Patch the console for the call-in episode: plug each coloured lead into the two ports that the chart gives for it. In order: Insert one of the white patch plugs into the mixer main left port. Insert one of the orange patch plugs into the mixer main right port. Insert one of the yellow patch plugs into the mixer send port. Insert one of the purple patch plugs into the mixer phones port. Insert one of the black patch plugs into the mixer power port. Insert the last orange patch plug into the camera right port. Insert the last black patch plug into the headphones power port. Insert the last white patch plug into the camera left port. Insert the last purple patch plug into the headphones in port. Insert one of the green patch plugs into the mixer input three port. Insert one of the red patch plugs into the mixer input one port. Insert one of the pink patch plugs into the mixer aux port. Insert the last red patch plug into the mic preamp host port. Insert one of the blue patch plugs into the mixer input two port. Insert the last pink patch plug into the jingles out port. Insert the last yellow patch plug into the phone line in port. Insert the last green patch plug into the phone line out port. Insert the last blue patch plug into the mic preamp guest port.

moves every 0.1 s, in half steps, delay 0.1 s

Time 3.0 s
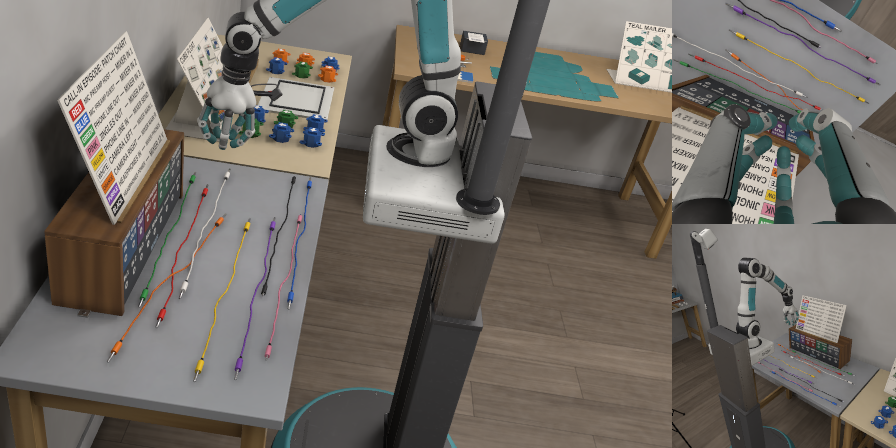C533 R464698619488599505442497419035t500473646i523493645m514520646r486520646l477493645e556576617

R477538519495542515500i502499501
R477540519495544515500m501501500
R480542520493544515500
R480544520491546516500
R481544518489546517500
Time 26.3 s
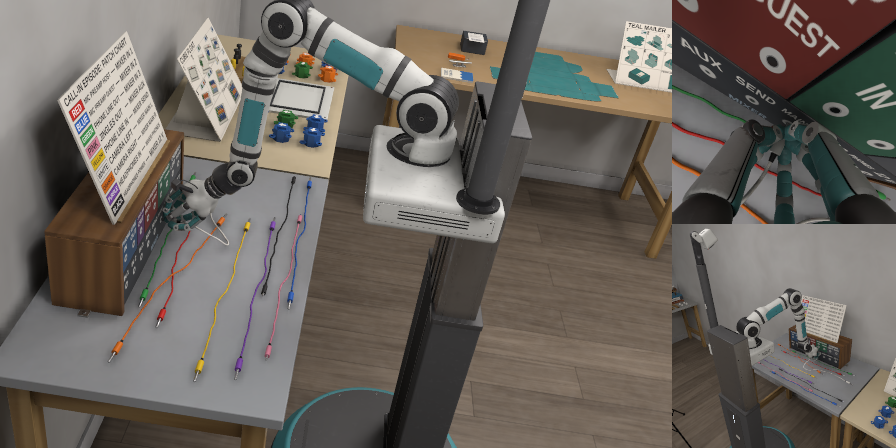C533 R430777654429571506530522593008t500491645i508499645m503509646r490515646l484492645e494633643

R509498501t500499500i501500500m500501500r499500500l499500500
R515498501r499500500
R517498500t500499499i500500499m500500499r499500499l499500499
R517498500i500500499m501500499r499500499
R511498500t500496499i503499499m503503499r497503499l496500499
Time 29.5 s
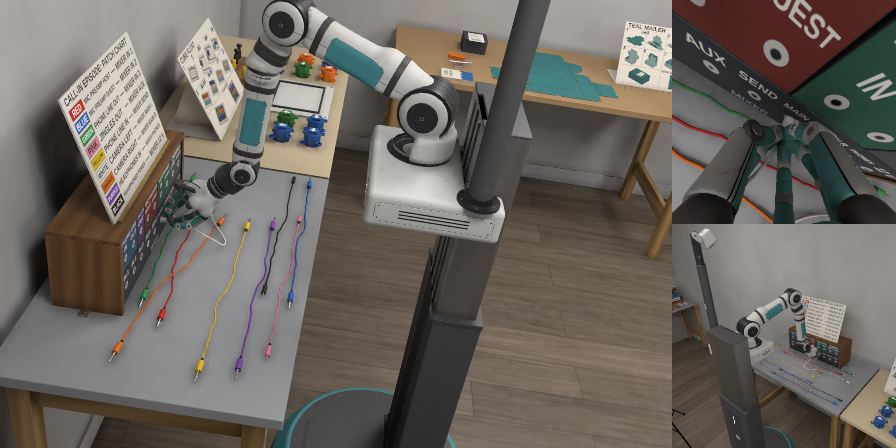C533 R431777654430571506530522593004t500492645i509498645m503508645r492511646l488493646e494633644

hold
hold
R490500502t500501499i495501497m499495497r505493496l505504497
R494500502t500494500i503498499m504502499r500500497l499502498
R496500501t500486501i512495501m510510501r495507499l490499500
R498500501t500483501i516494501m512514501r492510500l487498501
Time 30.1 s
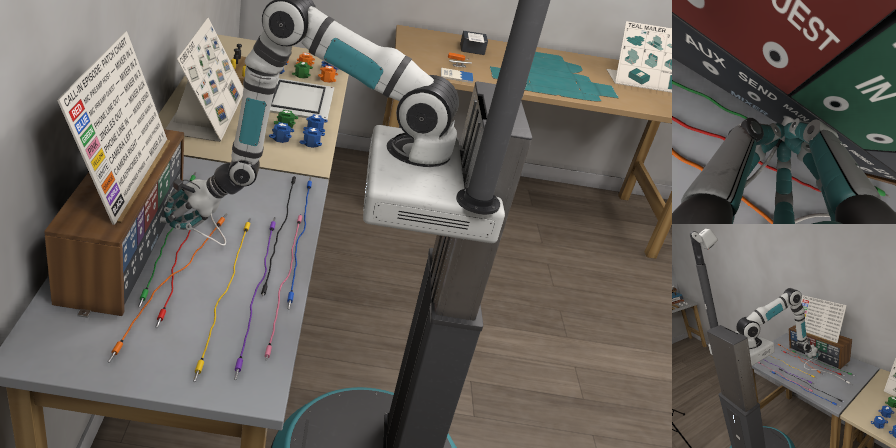C533 R431777654430571506530522593012t500485645i513496645m506510645r490513646l485494645e494633644

Rr492511501l487498502
R506498500l492498501
R504496500i508497501r498503500l497499500
R504496500i508497502
R504498500i507498502r501499500l501500500
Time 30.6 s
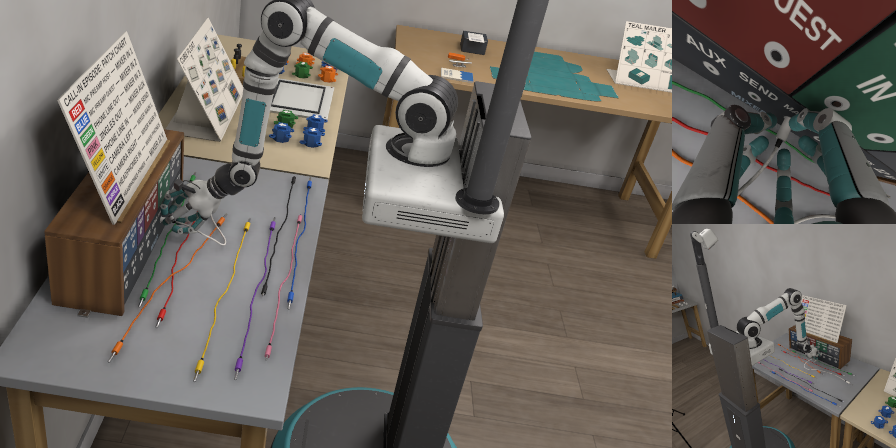C533 R431777653429570506529522593039t500473646i523492645m516522646r483523646l473491647e494633644

R507498502i507498502
R509498501
R509498501
Ri501500500
Ri497501499
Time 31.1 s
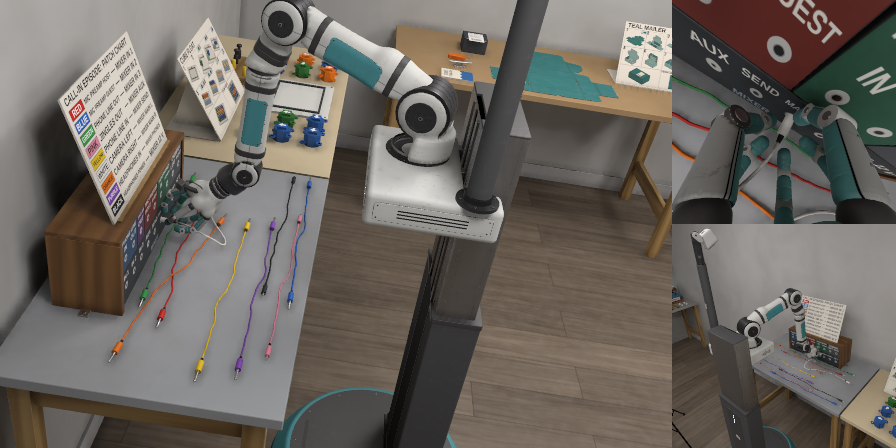C533 R433777654429570506529522593039t500472646i530490647m516522646r484522646l474492647e495632644

R504498499
hold
R504496500
R511486500i499500500
R521474499500502500500
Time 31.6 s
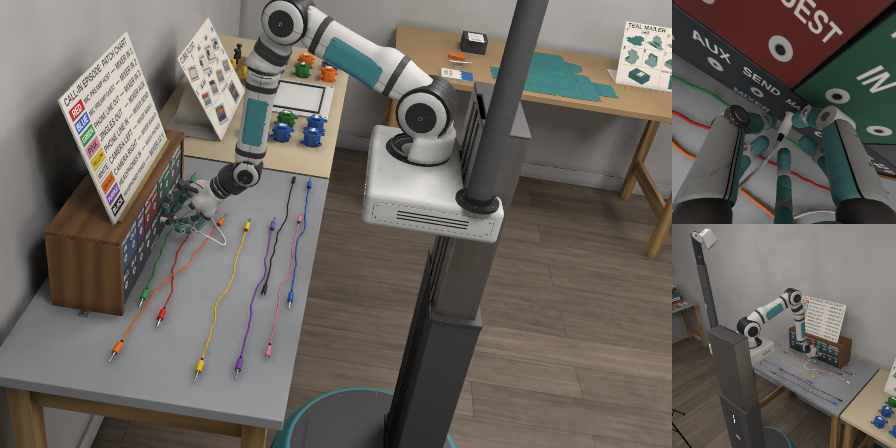C533 R433776653429570506529522593039t500472646i527491646m516522646r484522646l474492647e495632644

R532464499500508500500
R535460498500514500500
R530468500500522500500
R522480501500530500500
R515494501500536500500
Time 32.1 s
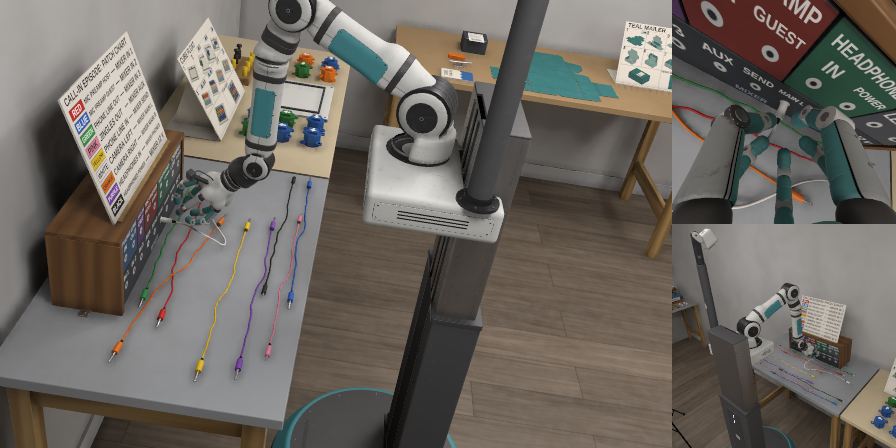C533 R441768653431571517544522587039t500472646i527491646m516522646r484522646l474491647e497623639

R511500500500538500500
R511504500500538500500
R509504501500538500500
R510504503502538499500
R508504504502538499500
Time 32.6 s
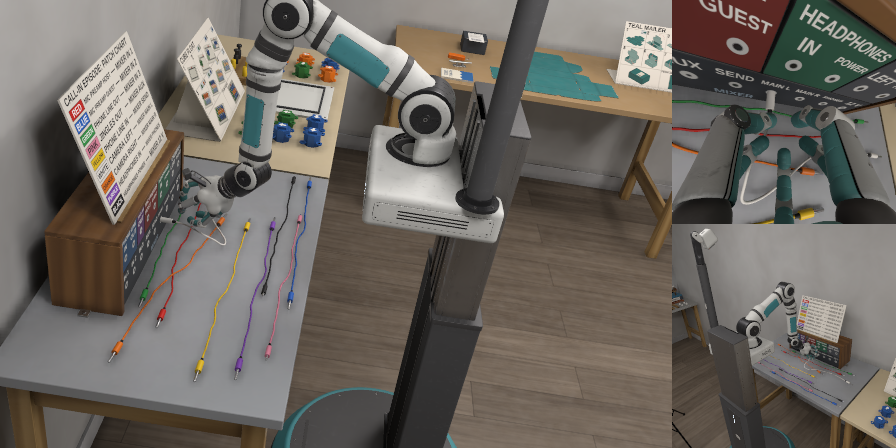C533 R443769654440571537569522569039t500472646i527491646m516522646r484522646l474491647e495623630

R507504502500538500500
R507504502500538500500
R510504503500538500500
R510504503500538500500
R508502504500538500500
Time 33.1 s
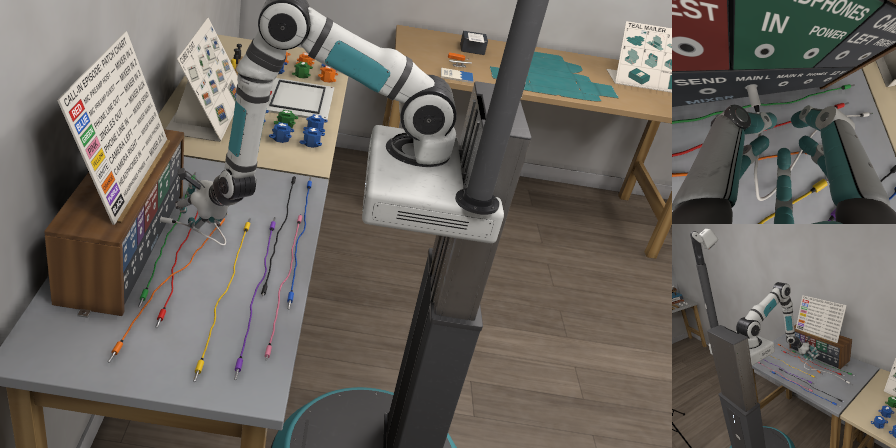C533 R446770655456571555588522542039t500472646i527491646m516522646r484522646l474491647e493626621

R508502504500538500500
R508504504500538500500
R508504504500538500500
R508504505500538500500
R508504505500540500500
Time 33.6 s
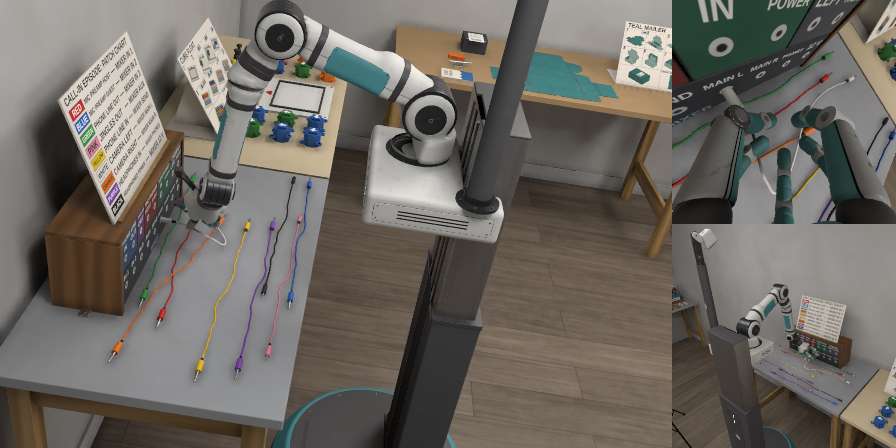C533 R448772656477571567597523509039t500472646i527491646m516522646r484522646l474491647e491629615

R508504505499538498500
R508502504500538500500
R508502505500538500500
R508504505500538500500
R507504506500536500500
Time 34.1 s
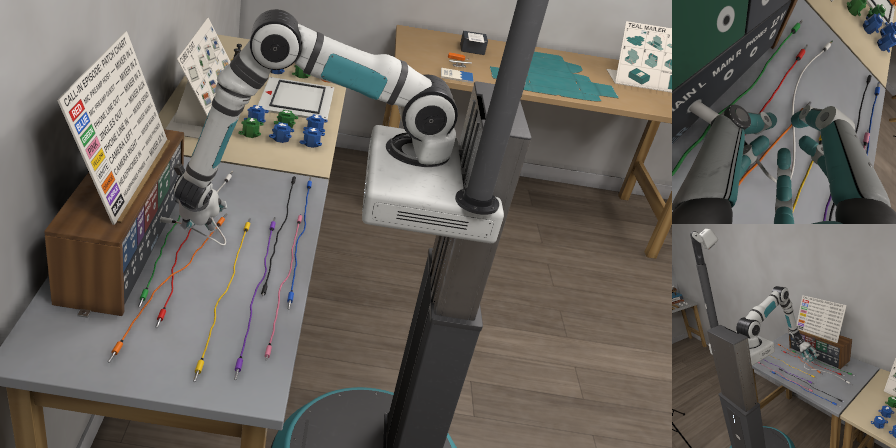C533 R450773657502571571594522475039t500472646i527491646m516522646r484522646l474491647e490634614

R508504504500532500500
R508502504500528500500
R508502504500524500500
R506500504500518500500
R503500503500512500500
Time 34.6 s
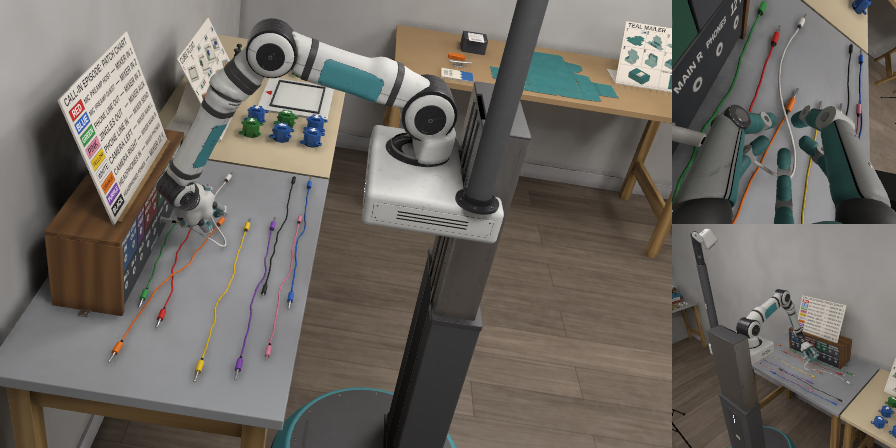C533 R452774658522571567583522450039t500472646i527491646m516522646r484522646l474491647e488640616

R503500503500506500500
hold
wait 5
R501498504
hold
hold
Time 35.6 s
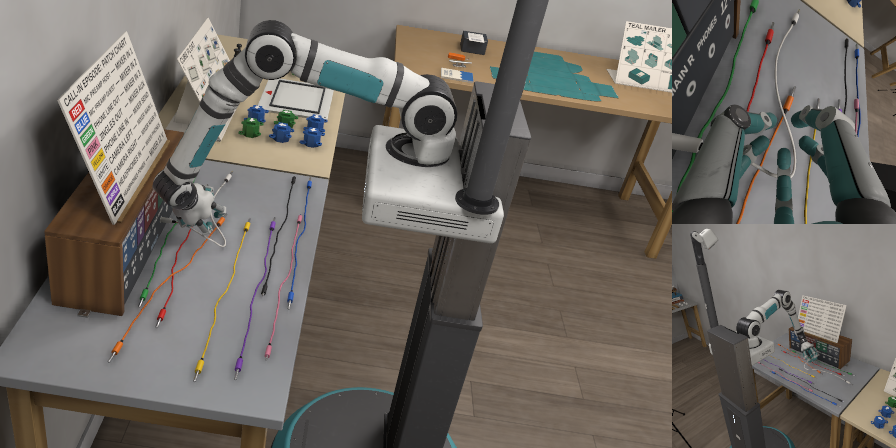C533 R452774658523571567582522448039t500472646i527491646m516522646r484522646l474492647e488641617

hold
R507500512
R512502527
R517502541500498500500
R520502548500496500500
R523504557500494500500
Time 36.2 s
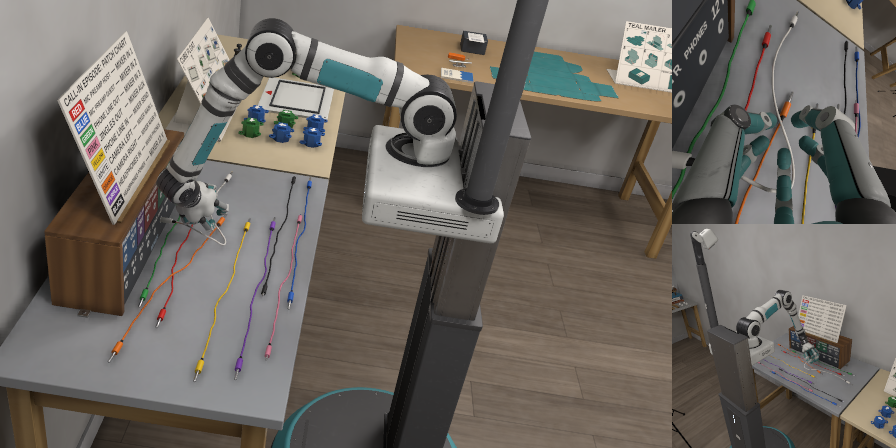C533 R454775664523571567583522448039t500472646i527491646m516522646r484522646l474491647e488640621

R526506565500494500500
R528504571500494500500
R528506569500494500500
R525510561500496500500
R521514550500496500500
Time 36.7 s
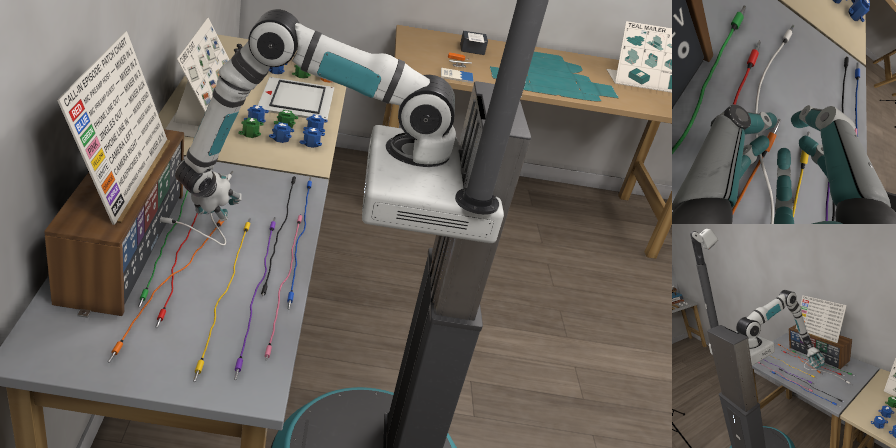C533 R461777681520571568585522453039t500472646i527491646m516522646r484522646l474491647e489639633

R514520533
R508526516
R504528505
R503526501
R503522501
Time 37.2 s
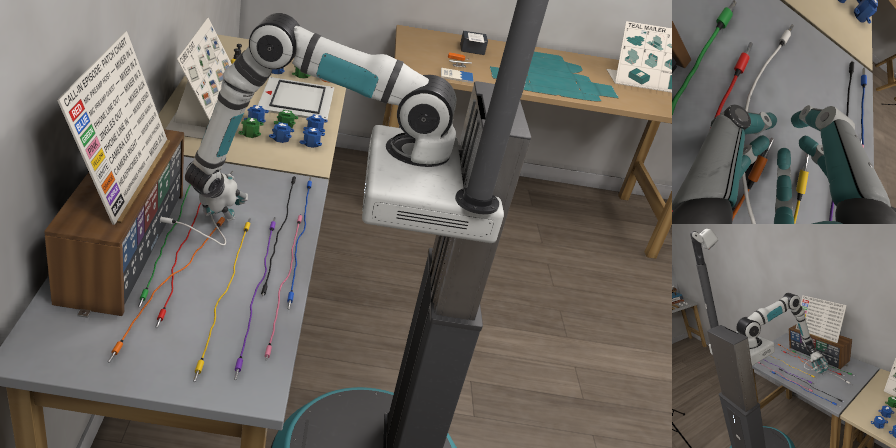C533 R463783687519571568586522454039t500472646i527491646m516522646r484522646l474491647e489645636

R502516499
R500510496
R498506490
R497502482
R495500476
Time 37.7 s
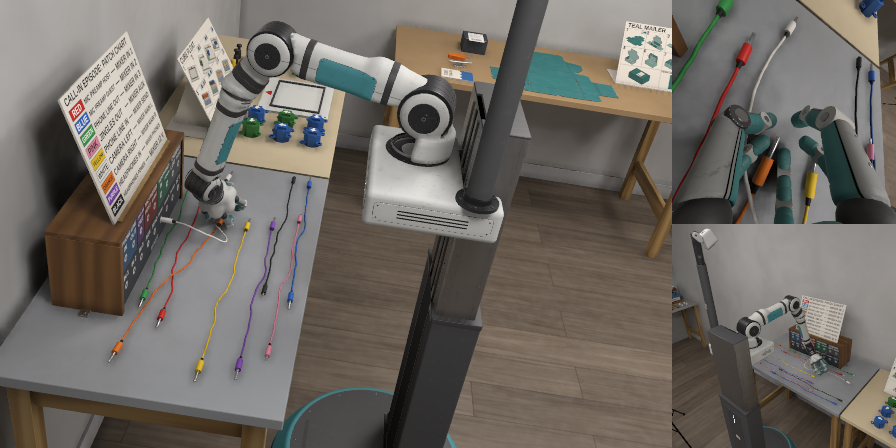C533 R463787686519571568586522454039t500472646i527491646m516522646r484522646l477491646e488648635

R495500474l496501501
R495500474
R495500474l495502501
R496500478l494502501
R500500487
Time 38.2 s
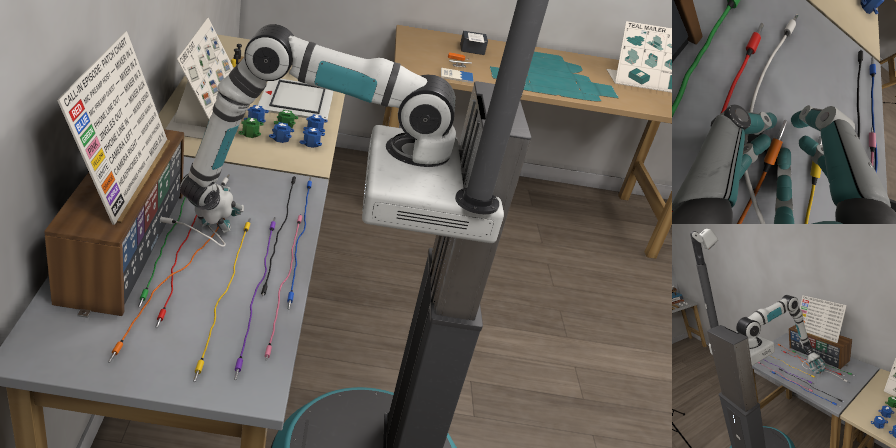C533 R461787679519571568586522454039t500472646i527491646m516522646r485522646l477491646e487648630

hold
Rl493502502
hold
R502502499t500501500i499501500m499499500r500499500l497501501
R501504497500498500500t500504500i496502500m497496500r502496500l502502501
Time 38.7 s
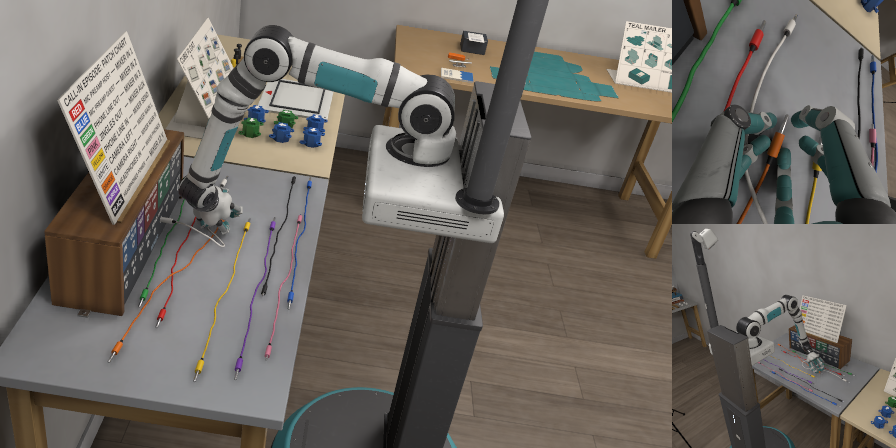C533 R461787678519571568586522454038t500473646i526491646m516522646r485522646l476491646e487648630

R500508496t500508500i492503500m495494500r504493500l506503500
R501510497t500510500i490503500m494492500r506491500l508504501
R501508497t500511500i489503500m494491500r505492500l508505500
R504506499t500505497i492503496m495493496r504493496l507506496
R504504500t500513493i480506488m488483488r510482488l519511488
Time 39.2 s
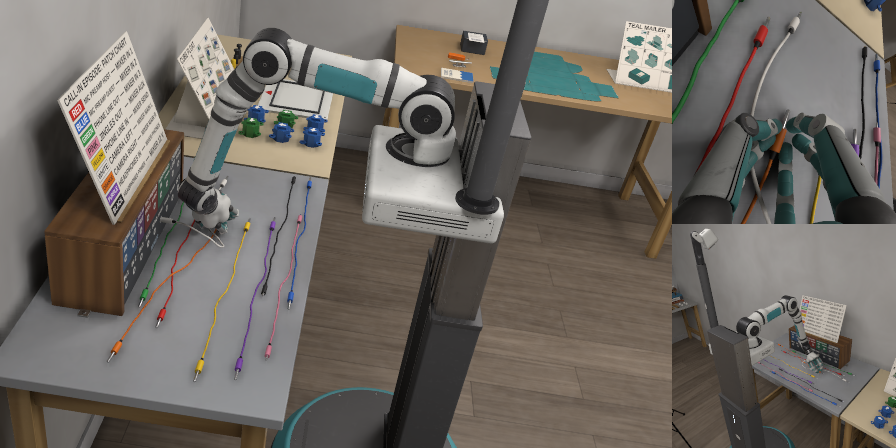C533 R460788677518571568586522454018t500484646i516495647m510514647r492516647l485491647e487649629

R504504500t500520487i472509479m482476479r516472478l528515478
R504504499t500520487i474508480m484478480r516471477l528516477
R502500499t500518489i478508483m487481483l527515478
hold
R503496501
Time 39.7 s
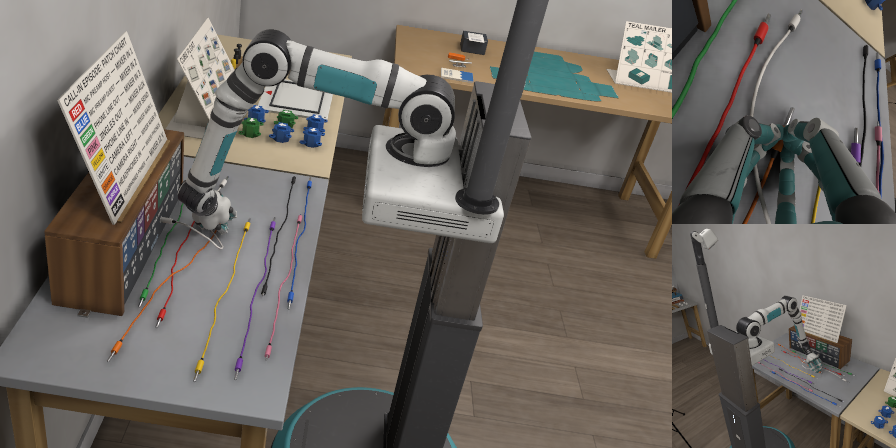C533 R460789677518571568586522454005t500490643i507497642m504506641r496513645l490491645e487650629

Rt500517488i478508482
R503494501
R503492501r514473478
R503488501
R503486501
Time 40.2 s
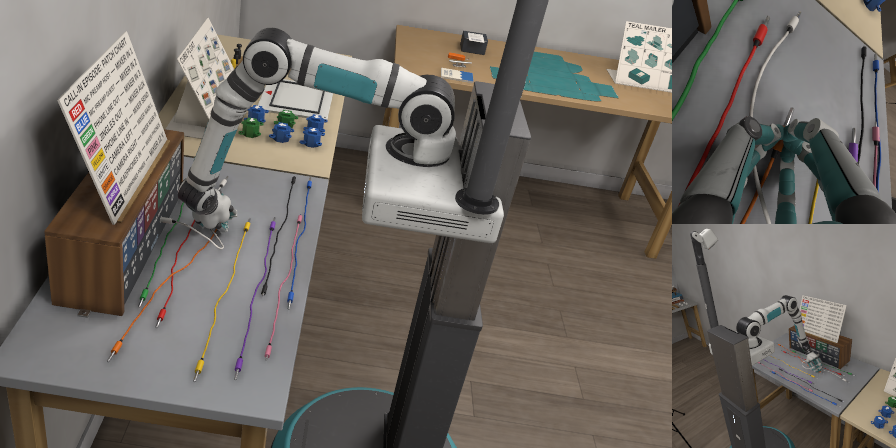C533 R460788677518571568586522454005t500490643i507497642m504506641r496513645l490491645e487649629

R501478502
R500470500
R502466499
R503470501
R501480502
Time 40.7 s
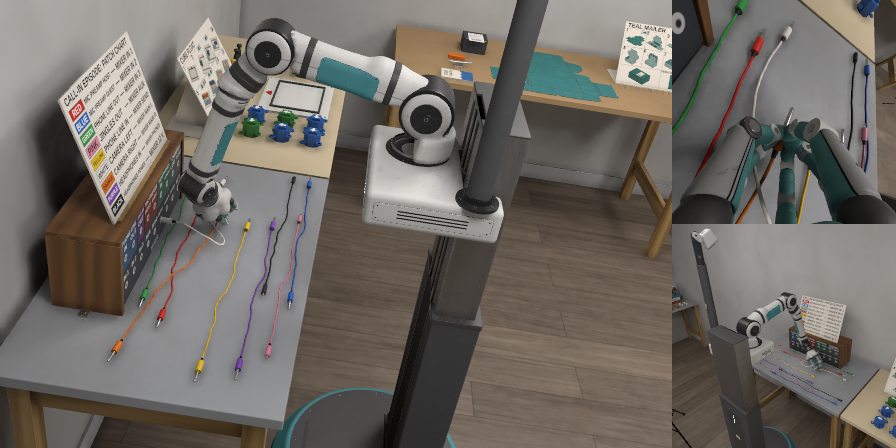C533 R460781676518571568586522455005t500490643i507497642m504506641r496513645l490491645e488644628

R503492501
hold
hold
R503496501500496500500
R502492499500490500500
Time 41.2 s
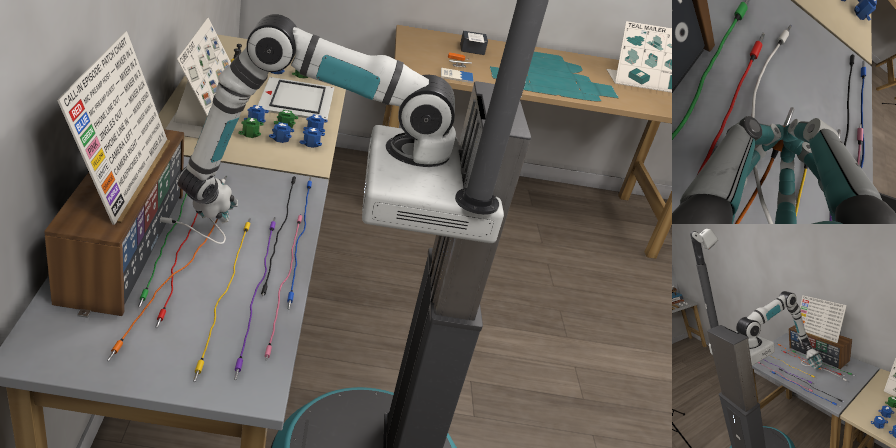C533 R460780676518571569587522455005t500490643i507497642m504506641r496513645l490491645e488641628

R502488499500482500500
R502486499500478500500
R502482499500472500500
R499482498500468500500
R500482496500466500500
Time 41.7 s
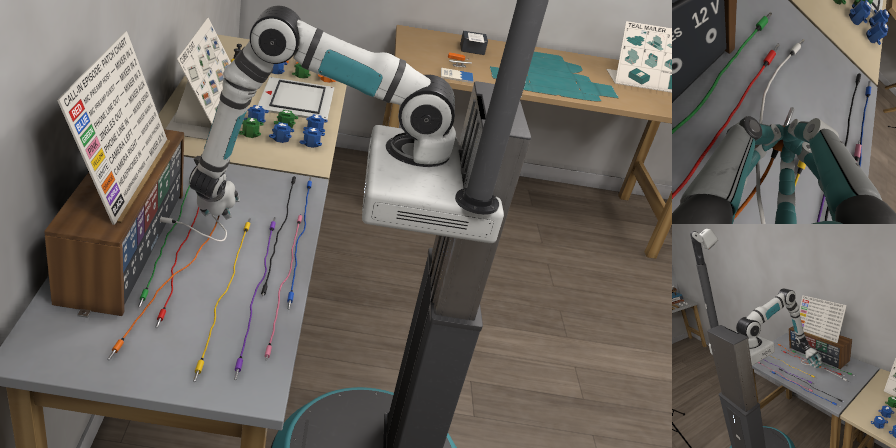C533 R460776676504570571594522473005t500490643i507497642m504506641r496513645l490491645e489636628

R500484496500464500500
R499484496501462502500
R499486496498462501500
R498488494498462501500
R498490494500464500500
